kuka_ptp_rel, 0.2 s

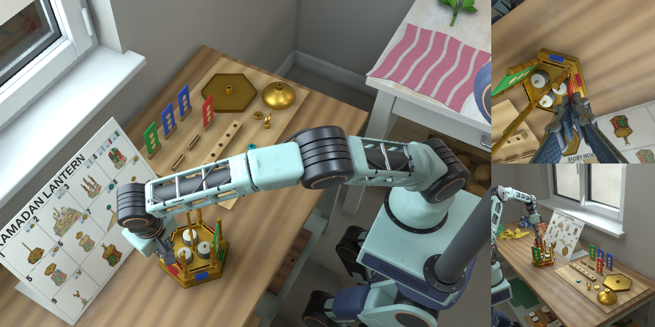R joints -55 51 -22 66 9 71 48, 490 380 156, 2 -18 -98, 19 97 -17, 3. Torso joints 343. Base. Camera 70 757 1242, 29 -51 -81, -87 -50 1

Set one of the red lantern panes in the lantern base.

PTP_REL {A1 0.73, A2 -1.89, A3 0.67, A4 3.36, A5 1.06, A6 -2.91, A7 -1.16}
GRIP(0.0)
